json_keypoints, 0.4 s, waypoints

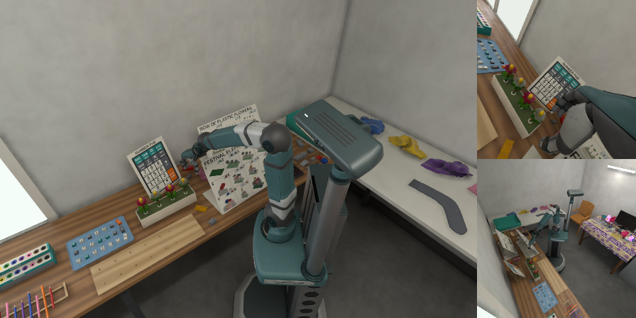R 452 -258 282, 0 0 -100, 82 -57 0, 52, tips 15 13 124, 24 80 125, 7 80 126. Base. Camera 151 690 1192, 6 -75 -66, -100 -6 -3
{"arm": {"points": [452.7, -258.1, 402.4, 423.1, -237.8, 282.4, 481.8, -278.9, 282.4], "thumb": [15.1, 13.3, 124.3], "index": [24.1, 80.2, 125.1], "middle": [6.7, 79.9, 125.5]}, "base": [0.0, 0.0, 0.000]}

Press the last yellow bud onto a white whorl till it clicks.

{"done": true}
